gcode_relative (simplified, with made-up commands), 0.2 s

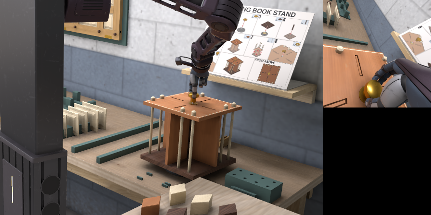R 472 -96 283, 0 0 -100, 68 74 0, 31, tips 12 18 104, 20 61 105, 5 61 105, -8 35 48, -18 35 43. Base. Camera -729 -1256 696, 65 71 -27, 75 -66 6

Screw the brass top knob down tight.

G91 G1 X0.0 Y0.0 Z0.0 A0.0 B0.1 C-9.9 S16.1
